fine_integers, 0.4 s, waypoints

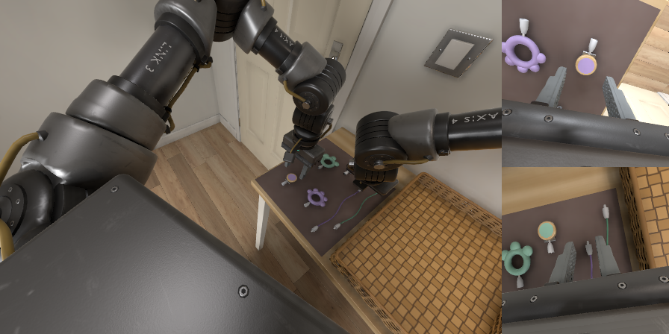R 572 -86 56, 54 -21 -82, -36 -93 0, 29. L 495 119 55, -1 0 -100, 29 96 0, 53. Base. Camera 113 41 533, 51 33 -79, 55 -84 0
57235,-8575,5560,28450,-5251,8986,2935,49515,11919,5487,-4664,-31009,-21,5315,0,0,0

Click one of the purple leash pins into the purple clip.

57071,-8588,1783,28453,-5253,8986,2935,49278,12020,1499,-5599,-30898,-2,5315,1,0,-1
